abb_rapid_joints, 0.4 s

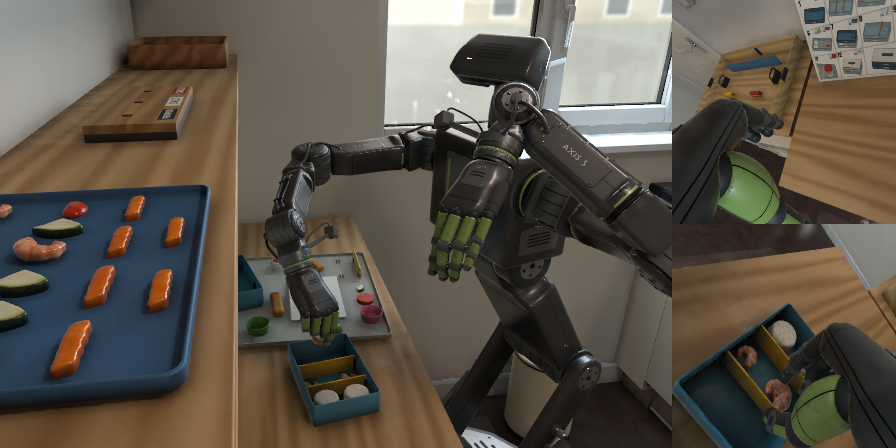R joints 88 13 -97 74 115 -58 -50, 479 62 94, 1 -6 -100, -22 97 -6, 14, tips 15 26 124, 15 67 125, 7 43 70, -10 41 62, -21 39 56. L joints 111 70 -64 122 83 -115 69, 376 335 374, -1 1 -100, -90 -43 0, 96, tips 15 12 123, 21 -106 124, 4 -106 125, -13 -107 122, -28 -104 102. Torso joints 454. Base. Camera 848 926 740, -39 -83 -40, -91 42 0
T_ROB_R: MoveAbsJ [87.6,13.0,-97.1,73.9,115.1,-58.1,-50.3], vmax, fine, tool0;
T_ROB_R: g_MoveTo 13.9;
T_ROB_R: Set_thumb [14.7,26.4,124.2];
T_ROB_R: Set_index [14.7,67.1,125.3];
T_ROB_R: Set_middle [6.6,43.5,69.9];
T_ROB_R: Set_ring [-9.6,40.5,61.8];
T_ROB_R: Set_little [-20.9,39.3,56.1];
T_ROB_L: MoveAbsJ [111.1,70.1,-64.4,122.3,83.0,-115.3,68.6], vmax, fine, tool0;
T_ROB_L: g_MoveTo 96.0;
T_ROB_L: Set_thumb [15.0,12.0,123.1];
T_ROB_L: Set_index [21.1,-105.7,124.2];
T_ROB_L: Set_middle [4.0,-106.2,125.3];
T_ROB_L: Set_ring [-12.6,-106.9,121.5];
T_ROB_L: Set_little [-28.1,-104.4,102.2];
Set_torso [454.3];
Set_base [0.0,0.0,0.0];

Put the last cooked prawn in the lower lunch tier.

T_ROB_R: MoveAbsJ [86.6,0.6,-95.9,57.1,121.1,-69.1,-70.5], vmax, fine, tool0;
T_ROB_R: g_MoveTo 0.0;
T_ROB_R: Set_thumb [14.3,29.4,124.1];
T_ROB_R: Set_index [15.0,63.9,124.7];
T_ROB_R: Set_middle [6.5,43.5,69.7];
T_ROB_R: Set_ring [-9.7,40.7,61.5];
T_ROB_R: Set_little [-20.5,39.3,56.1];
T_ROB_L: MoveAbsJ [111.3,69.8,-64.3,122.0,83.1,-115.6,68.6], vmax, fine, tool0;
Set_torso [452.4];
